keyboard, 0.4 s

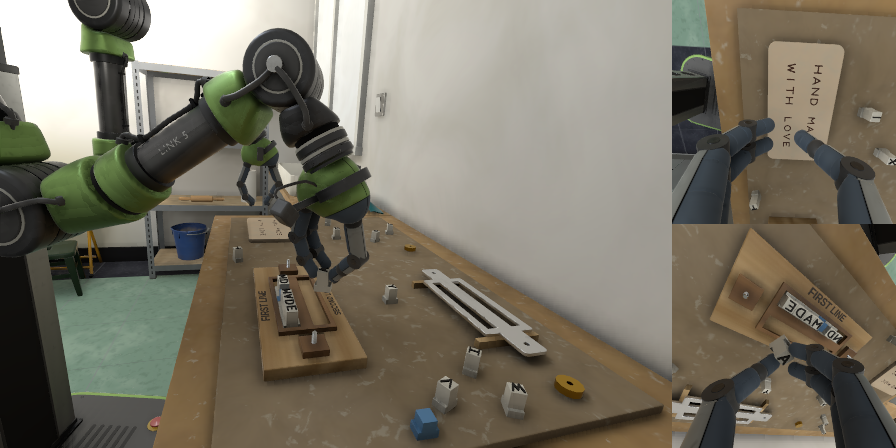R 0 174 412, -1 95 30, -82 -17 55, 8, tips 0 -13 145, 12 13 147, -12 11 145. L -184 180 846, -1 100 0, 97 1 23, 22, tips 0 20 146, 12 -19 147, -12 -19 146. Base. Camera 1080, 2 27 96, 100 -7 0

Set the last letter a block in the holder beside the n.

R> a51 f2 w67 q16 j1 x8 L> x1
